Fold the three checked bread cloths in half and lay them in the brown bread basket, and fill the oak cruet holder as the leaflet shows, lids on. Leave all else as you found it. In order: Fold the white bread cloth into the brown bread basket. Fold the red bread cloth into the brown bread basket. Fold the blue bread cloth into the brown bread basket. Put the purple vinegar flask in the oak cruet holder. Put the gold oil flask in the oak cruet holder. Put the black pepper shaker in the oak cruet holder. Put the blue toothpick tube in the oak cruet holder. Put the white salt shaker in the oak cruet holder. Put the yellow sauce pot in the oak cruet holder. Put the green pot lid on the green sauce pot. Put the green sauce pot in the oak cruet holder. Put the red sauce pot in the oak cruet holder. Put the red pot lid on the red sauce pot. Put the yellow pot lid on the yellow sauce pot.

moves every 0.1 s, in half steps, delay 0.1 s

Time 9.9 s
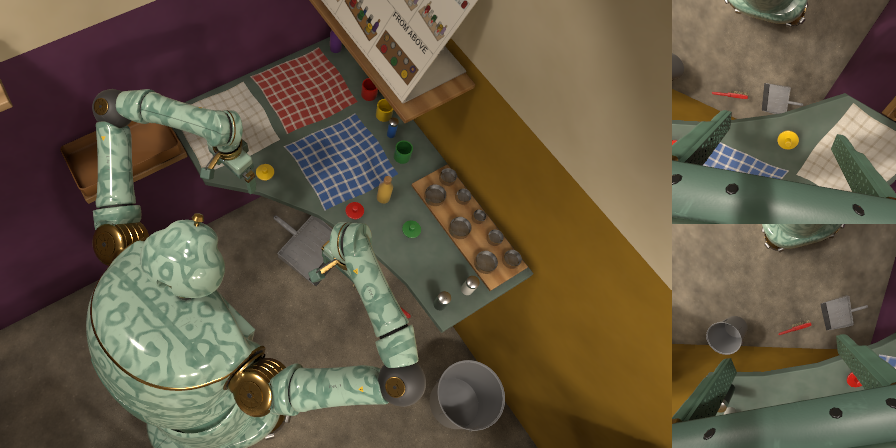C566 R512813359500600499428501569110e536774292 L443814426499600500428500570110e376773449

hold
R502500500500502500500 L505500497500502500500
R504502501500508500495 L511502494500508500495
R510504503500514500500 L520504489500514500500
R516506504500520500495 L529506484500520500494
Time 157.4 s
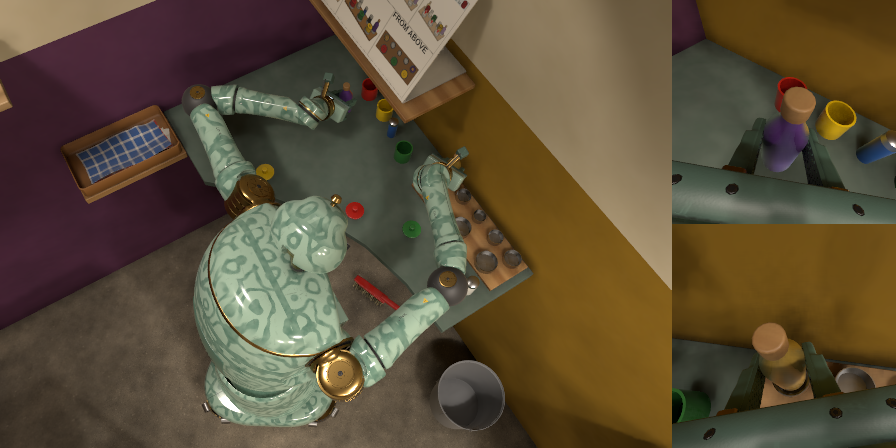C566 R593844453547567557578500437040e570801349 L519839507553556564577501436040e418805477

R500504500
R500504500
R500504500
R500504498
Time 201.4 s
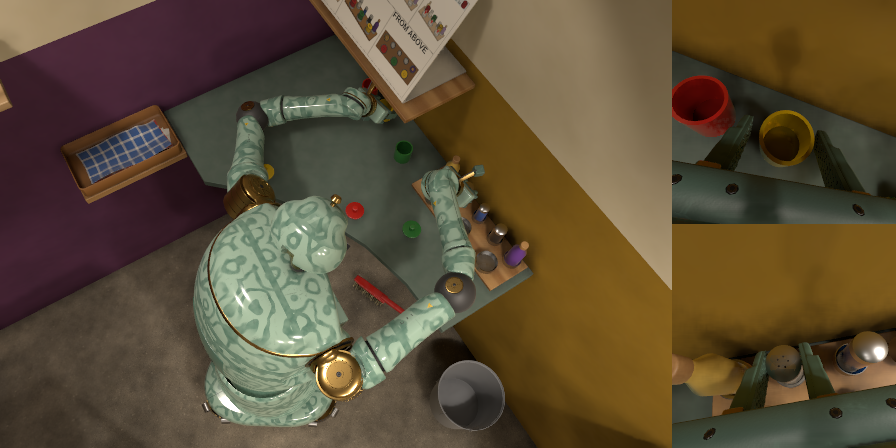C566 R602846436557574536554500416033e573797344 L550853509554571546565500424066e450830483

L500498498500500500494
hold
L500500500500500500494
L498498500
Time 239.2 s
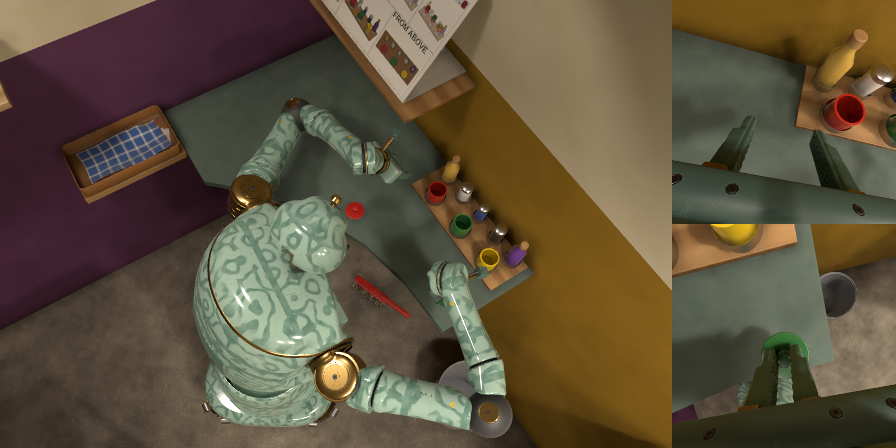C566 R580844358520597512552500414015e582790279 L552835447554577534554499416058e480821481

R501490522 L429494540495492507500
R500488524500498498500 L429496542495490507500
R500490526500496498500 L429498542495490509500
R502490527 L431498542495488507496
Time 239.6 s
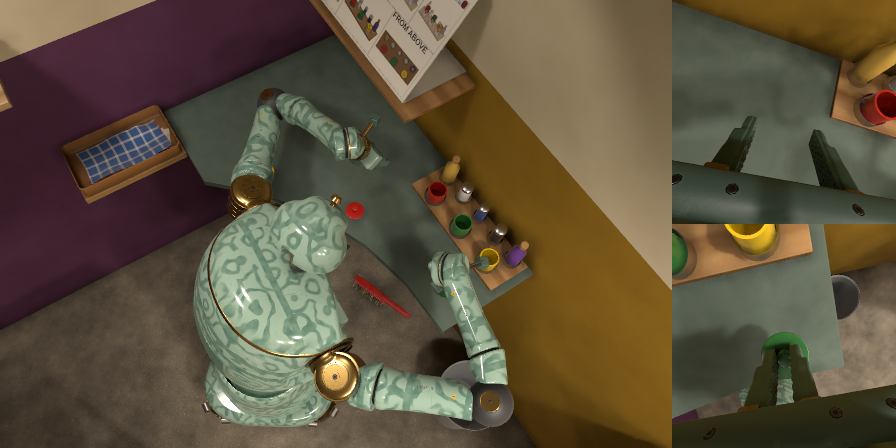C566 R580842363520597513554500416015e583788284 L537834456548581534559499419058e464816485

R502492529500496500500 L431500542495488507500
R501494531 L431502542495488507494
R503494533502496500500 L431504542493486507500
R503494535502496500500 L431504542493486507500
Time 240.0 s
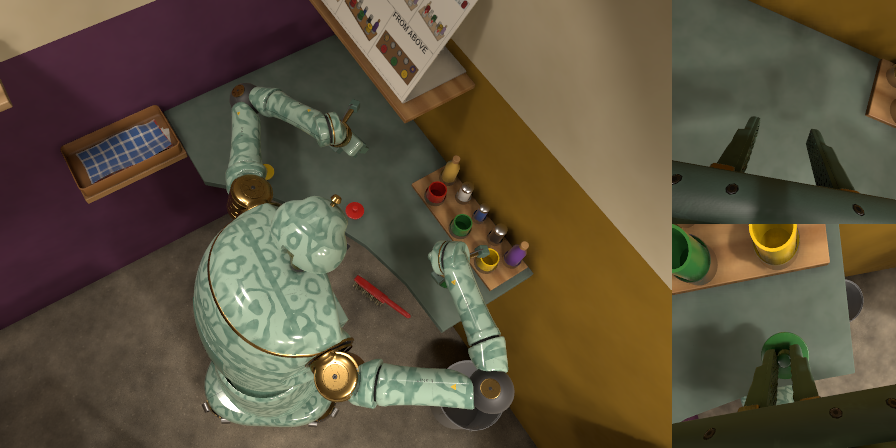C566 R581841369520597513556500417015e583787290 L523834465541585535566499425052e445813486

R503494535500496500500 L431506542493486507500
R501494535500496498500 L429506542493486505496
R501494535500496498500 L429506544495486505500
R503494535500496500500 L431504542495486507500
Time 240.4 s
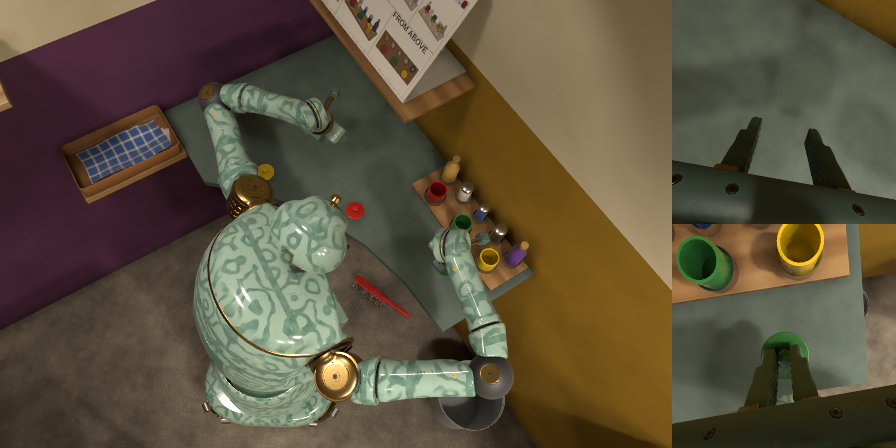C566 R581840377519597514558500419015e584786297 L508836474533588534573498432048e425807481

R503496535500496500500 L431504542493486507500
R503496535502496500500 L431506542493486505496
R501494535502496500500 L429504542493486505500
R501492535500496500500 L429504542493486507500
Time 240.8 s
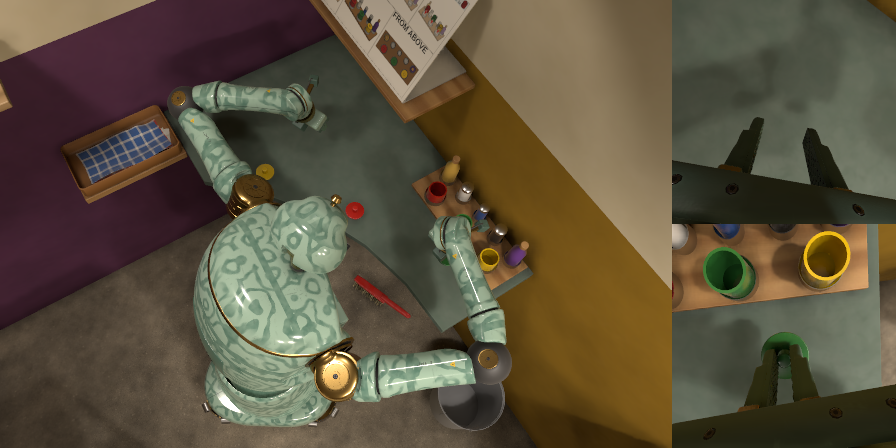C566 R582839384519597514561500421015e584786304 L494837484526591532580498440044e408799471

R502494537500496498500 L429506542493486507500
R505494535500496498500 L431506540495486505496
R503494533500496500500 L429506538495484505500
R506496529500496500500 L428506535493484505500
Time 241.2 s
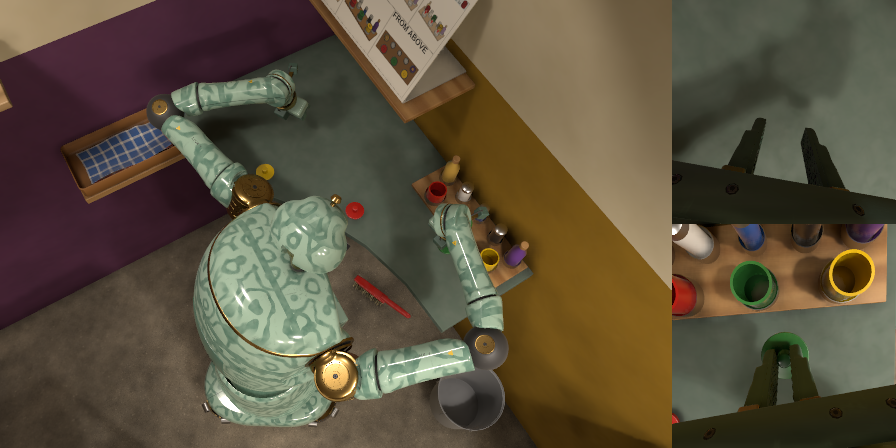C566 R582838392519597515563500422015e583785311 L480839493519593530586499448040e398795462

R508498528502496500500 L426506531493486505500e471498465
R508498526 L425508529495486505500e473502465
R509498524500498498500 L425508527495484503500e473500464
R511500524500498498500 L423508525495484503497e475500464
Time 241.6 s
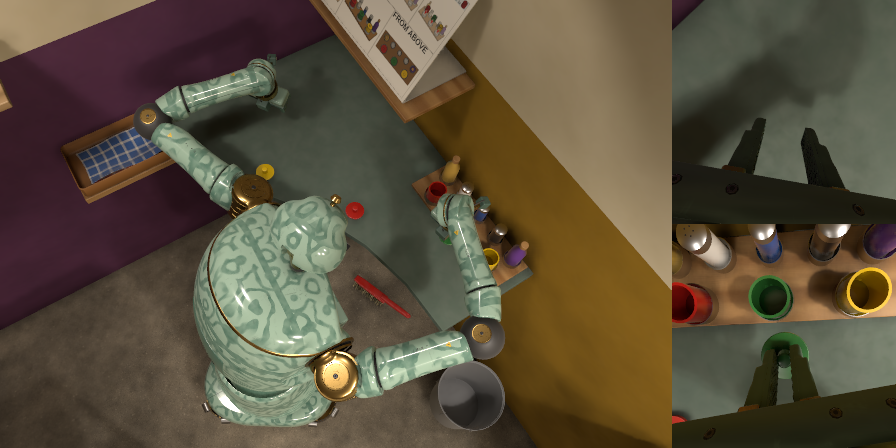C566 R584838398518597516565500424015e582786317 L464840500513595527591500458040e392794454

R512500524500498500500 L424508523495484503500
R511500520500498500500 L428508521495486503500
R509500518500498500500 L438508519496488501500
R508500515 L449506514496490501500
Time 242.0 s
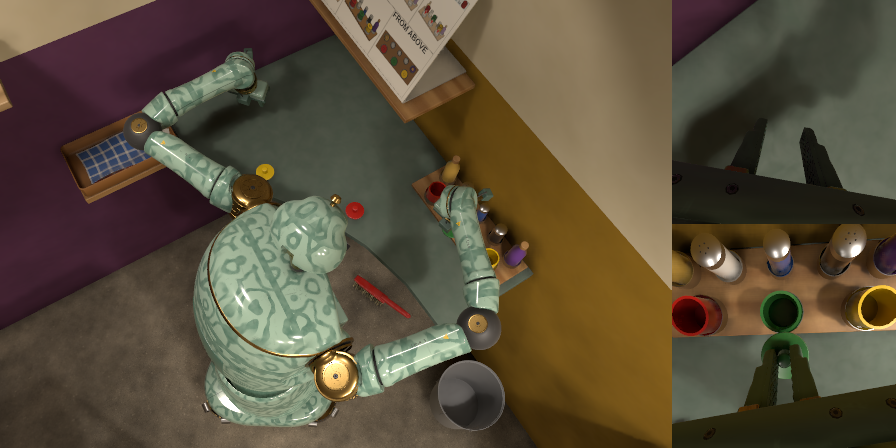C566 R586838403518597515566500425015e581786322 L449842505508596525595500469037e387794447

R504500511502498500500 L462504510498492502500
R503498507 L474502508500494502500
hold
L496498499
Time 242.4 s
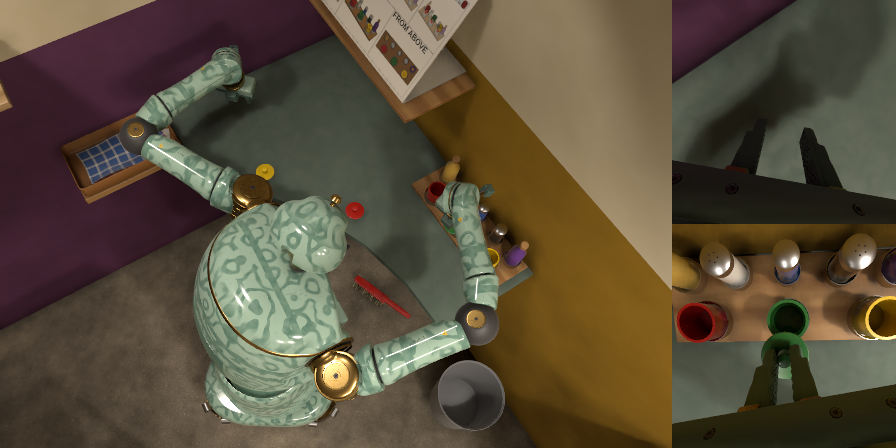C566 R588839406517597516567500426015e580787324 L440844508506597523597500475037e386794444

hold
hold
R508500503 L500500500
R519500509
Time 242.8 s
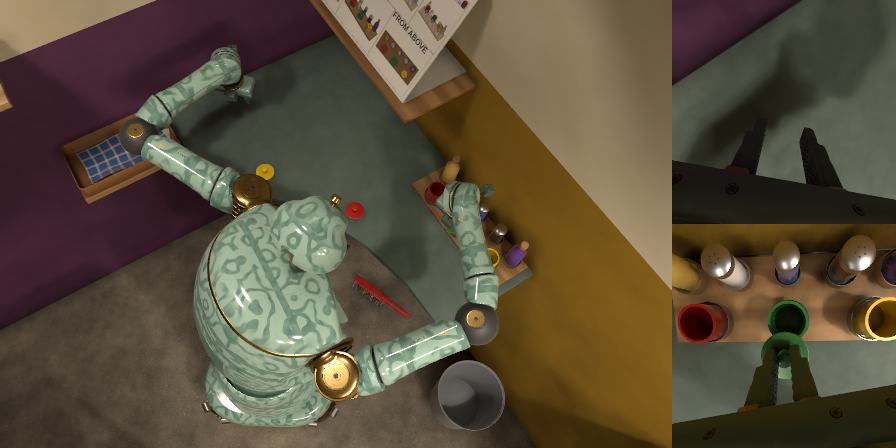C566 R588838406517597516567501426015e580787324 L440843508506597524597500475037e386794444

R528500512498500498500
R534502515
R528506514
R519512509
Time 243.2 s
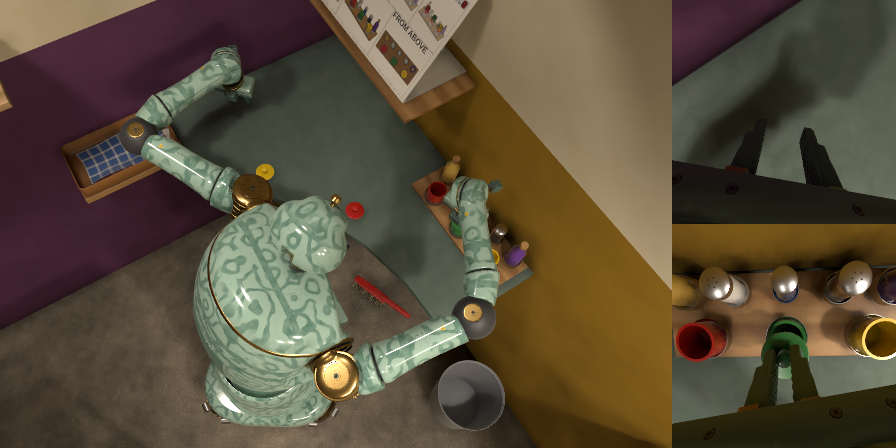C566 R594839409518597515567499426015e579787327 L440844508506597524597500475037e386794444

R508508503
hold
hold
hold
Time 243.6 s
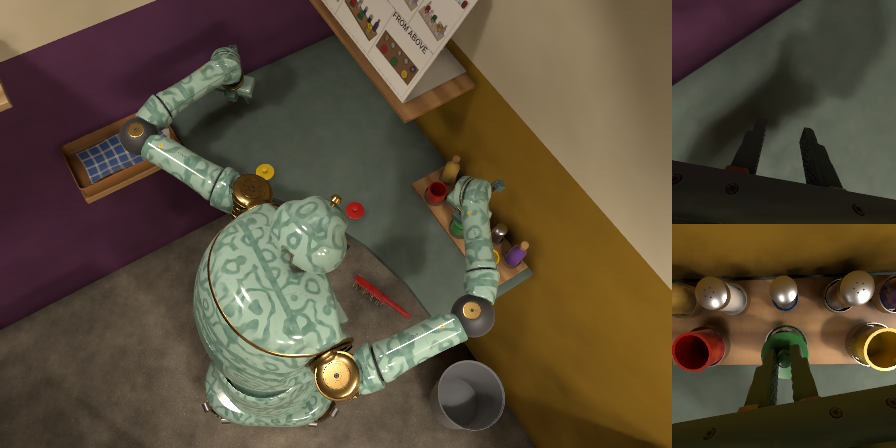C566 R596841410518597516567499426015e579789328 L440844508506597524597500475037e386794444

R500500500
R500502500
R498506500
R498506500
R500506500
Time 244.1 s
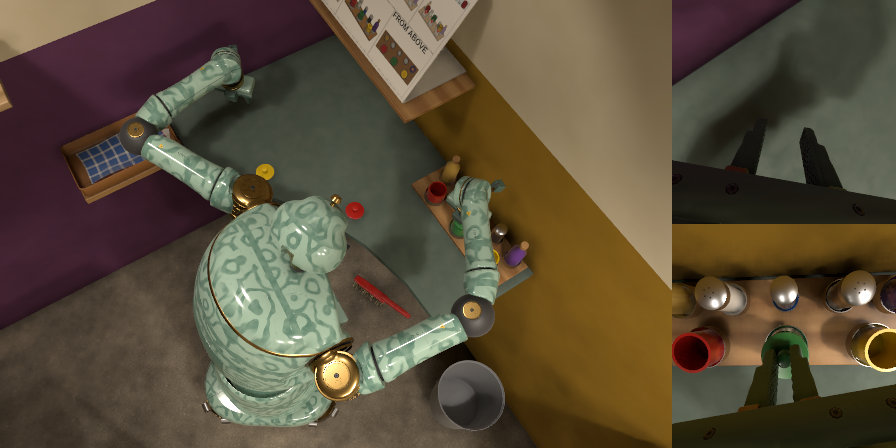C566 R596841410518597516567499426015e579789329 L440844508506597524597500475037e386794444

R500506500
R500506498
R498504498
R498504500
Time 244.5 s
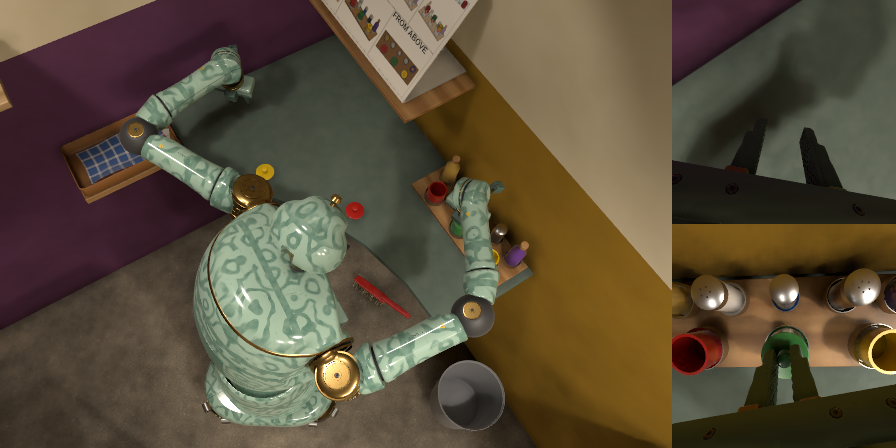C566 R596843410518597516567499426015e579790329 L440844508506597524597500475037e386794444

R498506500
R500506500
R500506498
R500498500
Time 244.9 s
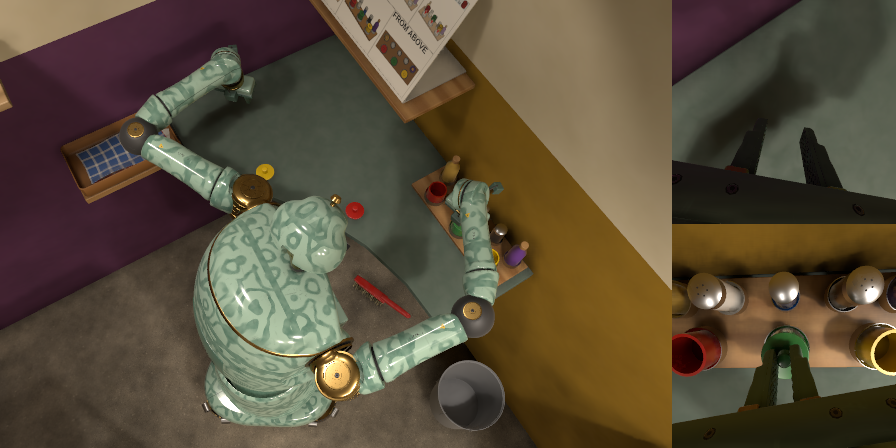C566 R596844410518597516567499426015e580791329 L440844508506597524597500475037e386794444

hold
hold
hold
hold
hold
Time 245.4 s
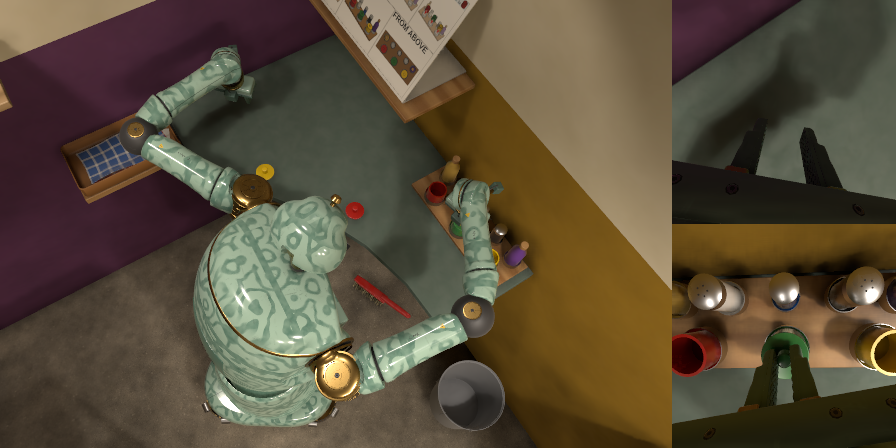C566 R596844410518597516567499426015e579790329 L440844508506597524597500475037e386794444

R500502498
R500506498
R500512498
R500518498
R500520498
R500522498
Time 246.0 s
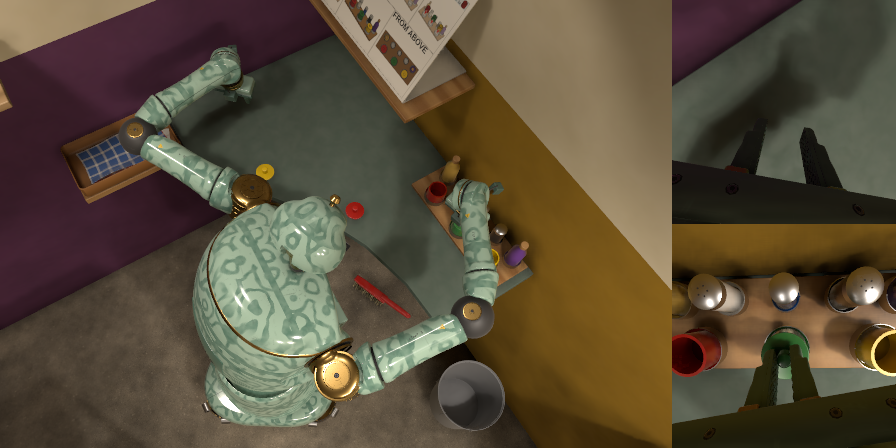C566 R596844410519597517567500426015e580791328 L440843508506597524597500475037e386794444

hold
R500524498
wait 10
R500528498
R500532498
hold
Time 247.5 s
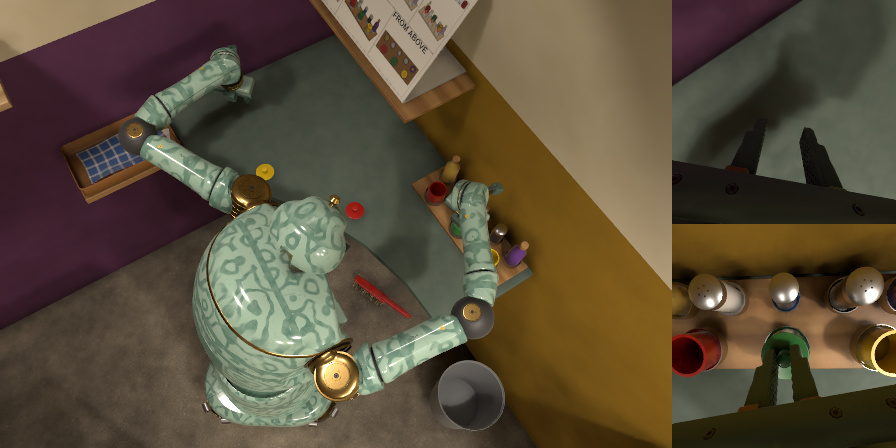C566 R596844410519597517567500426015e580791328 L440843508506597524597500475037e386794444

R500534498
hold
R500534498
R500534498
hold
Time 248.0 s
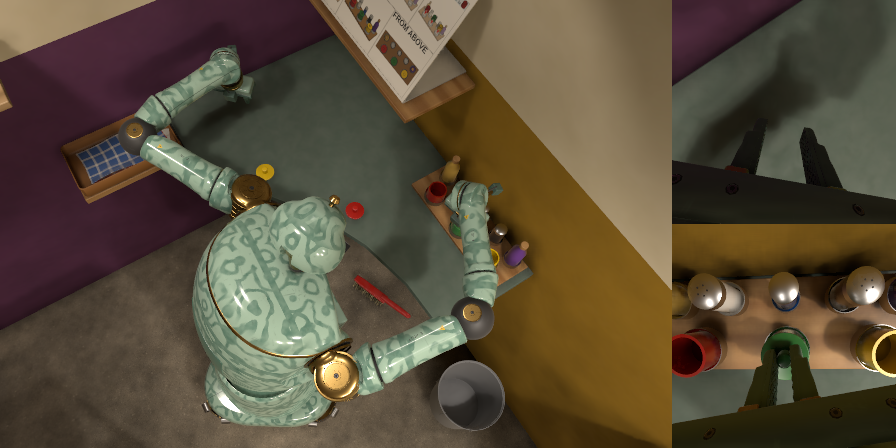C566 R596844410520597517567500426015e580791328 L440843508506597524597500475037e386794444

hold
R502508500498500502500
R500512500497500504515
R500514498497500504500
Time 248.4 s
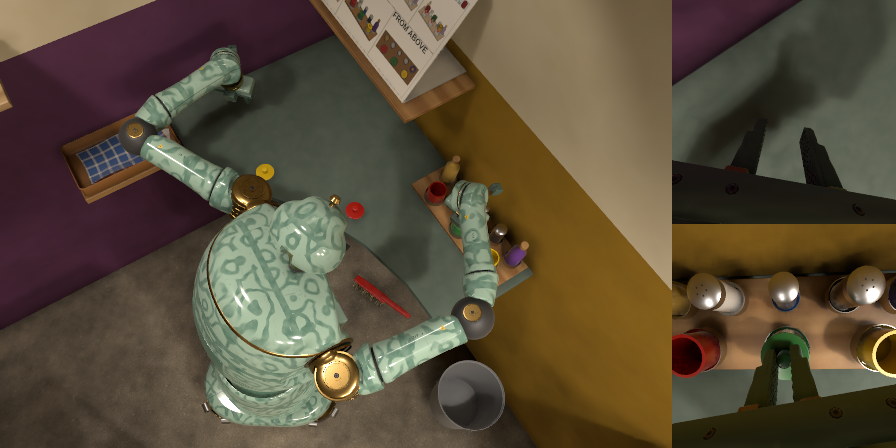C566 R596845410519597517567500426015e580791328 L440844508506597524597500475037e386794444

hold
R498510500
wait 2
R498508500
R498500500
R498488500
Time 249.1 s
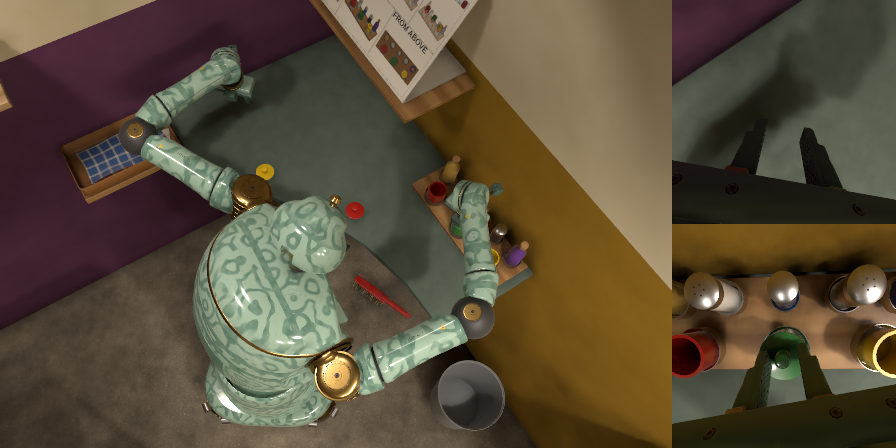C566 R596845410518597516567500426030e580791328 L440843508506597524597500475037e386794444

R496468501
R486456502
R461464506500496500500
R438480509498494502503
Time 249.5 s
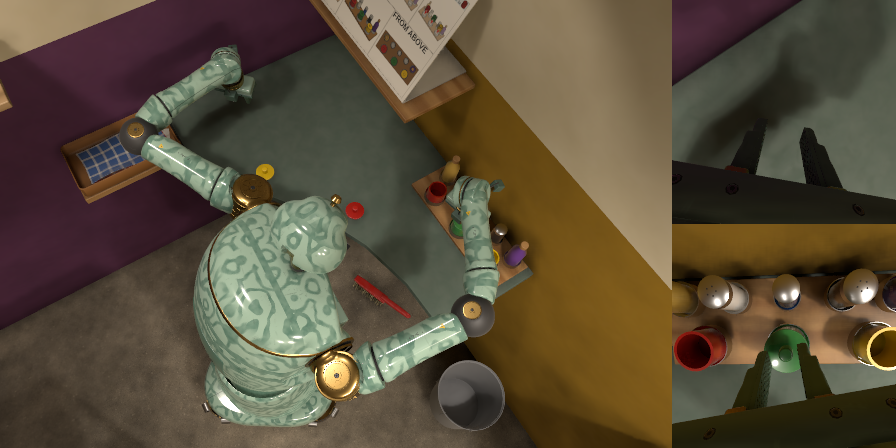C566 R595840410518597516567500426030e579788329 L440843508506597524597500475037e386794444

R427492511498494502500
R424500511500494502500
R422504510500494500500
R422504510500494502500
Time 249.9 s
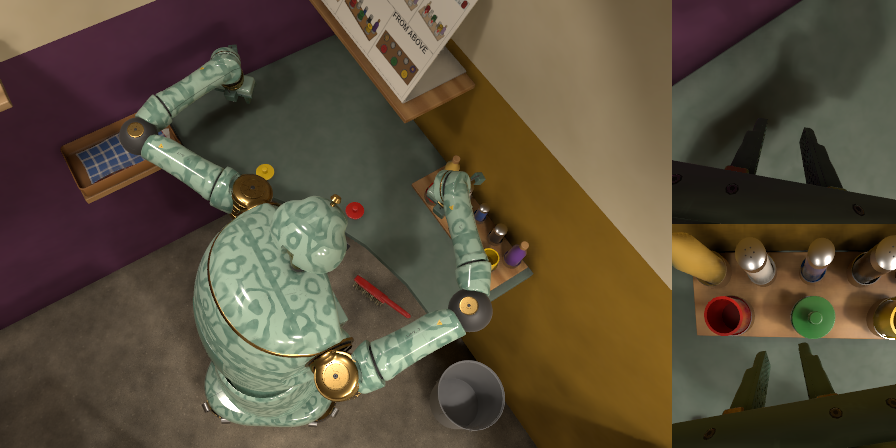C566 R580837413517597516571500429033e577785331 L440843508506597524597500475037e386794444

R422504510500492502500
R424504511500492502500
R424506511500494502500
R421508512500494502503
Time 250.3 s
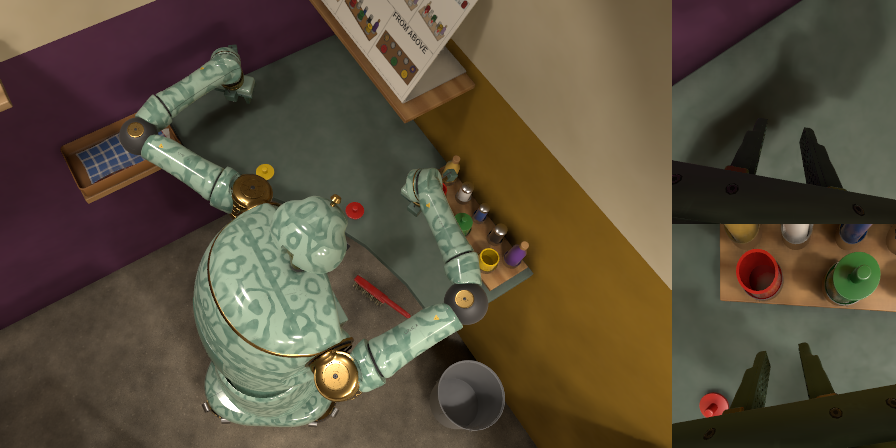C566 R564838415515597517574500433033e575784335 L440843508506597524597500475037e386794444

R423512513500492500500
R425516513500492500500
R427518513500494500500
R427520515500494502500
